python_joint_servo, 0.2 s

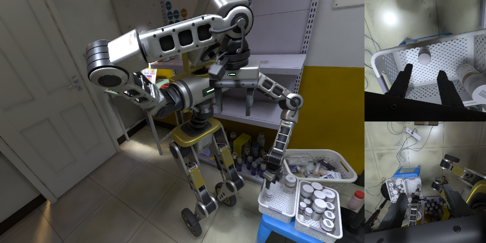R joints 148 35 -112 103 138 -95 119, 341 -136 1205, 0 1 -100, -85 -53 0, 64. L joints 54 32 -126 78 -125 36 -106, 307 213 549, -1 0 -100, 2 100 0, 45. Torso joints 407. Base. Camera 621 -451 1448, -74 40 -53, 55 82 -15
right.servo_j([2.590, 0.617, -1.958, 1.802, 2.407, -1.657, 2.071])
right.gripper.move(0.064)
left.servo_j([0.940, 0.553, -2.191, 1.369, -2.186, 0.636, -1.844])
left.gripper.move(0.045)
torso.move(0.407)
base.move(0.000, 0.000, 0.000)

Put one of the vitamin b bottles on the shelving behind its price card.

left.servo_j([0.935, 0.551, -2.189, 1.361, -2.193, 0.630, -1.841])
